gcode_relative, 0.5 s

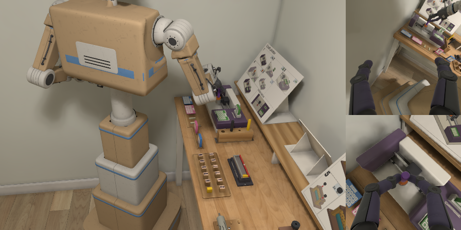R 490 -328 934, 59 -15 -79, -21 -98 3, 8, tips 0 -10 144, 0 14 145. L 218 156 978, 62 -63 -46, -48 -77 41, 126, tips 0 75 146, 0 -74 147. Base. Camera -937 -727 1805, 73 36 -58, 44 -90 1

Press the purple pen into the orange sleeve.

T1 G91 G1 X-1.3 Y1.4 Z-7.8 A-0.3 B-0.2 C-0.1 S0.0
T2 G91 G1 X-1.5 Y0.8 Z0.2
